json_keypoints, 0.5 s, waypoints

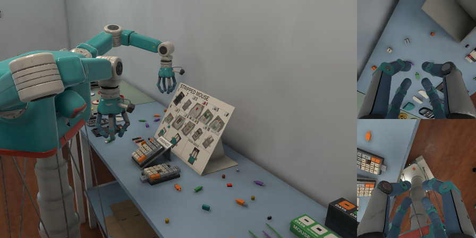R 335 -185 262, 1 -1 -100, -97 -24 -1, 29, tips 0 -21 123, 22 0 123, 0 21 123, -21 0 123. L 394 531 197, 1 0 -100, 48 -88 0, 30, tips 0 21 123, 21 0 123, 0 -22 123, -21 0 123. Base. Camera 660 -1132 702, -11 92 -37, 99 12 1
{"right": {"points": [334.5, -183.7, 382.4, 359.3, -178.7, 262.6, 311.6, -190.4, 262.3], "thumb": [0.0, -21.2, 123.2], "index": [21.6, 0.0, 122.9], "middle": [0.0, 21.2, 123.3], "ring": [-21.1, 0.0, 123.1]}, "left": {"points": [392.8, 531.0, 316.8, 405.6, 509.1, 196.9, 382.0, 552.7, 196.6], "thumb": [0.0, 21.2, 123.1], "index": [21.4, 0.0, 123.0], "middle": [0.0, -21.8, 122.8], "ring": [-21.5, 0.0, 123.5]}, "base": [0.0, 0.0, 0.000]}

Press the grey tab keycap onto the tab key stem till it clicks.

{"right": {"points": [334.6, -183.8, 381.8, 359.3, -178.8, 261.9, 311.7, -190.5, 261.7], "thumb": [0.0, -20.8, 123.2], "index": [21.3, 0.0, 122.8], "middle": [0.0, 21.9, 122.9], "ring": [-21.0, 0.0, 123.1]}, "left": {"points": [396.2, 563.4, 199.1, 408.6, 541.2, 79.2, 386.2, 585.6, 79.0], "thumb": [0.0, 21.8, 123.2], "index": [21.6, 0.0, 123.1], "middle": [0.0, -21.6, 122.9], "ring": [-21.7, 0.0, 123.4]}}
